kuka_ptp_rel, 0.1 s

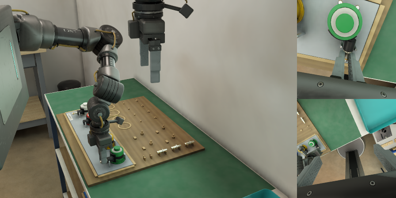R joints 151 -4 -135 103 -29 50 -160, 454 -32 1309, 0 0 -100, 0 -100 0, 110. L joints 76 33 -122 124 -61 -31 11, 330 236 877, 0 0 -100, 26 -97 0, 9. Torso joints 872. Base. Camera 317 -689 1539, 18 89 -42, 98 -21 -1

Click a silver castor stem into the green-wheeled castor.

R: PTP_REL {A1 0.10, A2 0.12, A3 0.04, A4 0.21, A5 0.01, A6 -0.09, A7 0.05}
L: PTP_REL {A1 -0.07, A2 -0.19, A3 -0.07, A4 0.39, A5 -0.22, A6 -0.32, A7 0.60}
L: GRIP(0.5)
